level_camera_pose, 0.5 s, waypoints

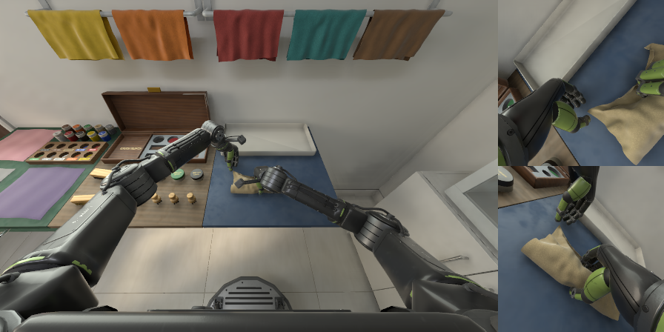R 43 587 403, 0 100 5, -14 -5 99, 44, tips 15 14 124, 21 74 125, 4 73 125, -13 70 122, -28 69 109. L -74 573 499, 2 95 -32, -33 -30 -90, 25, tips 15 -27 125, 21 -67 126, 4 -67 125, -13 -68 121, -28 -70 109. Base. Head 0 49. Camera 1404, 0 75 66, 100 0 0
R511647351500600505486495599044t500500500i500500500m500500500r500500500l500500500 L481643375502595468467470410025t500500500i500500500m500500500r500500500l500500500 B500500500 E500500

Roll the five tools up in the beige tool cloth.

R511647351500600505486495599030t499506500i500496499m500498500r500498500 L476633374505597477467480408030t500502500i500498500m500498500r500498500l500498500
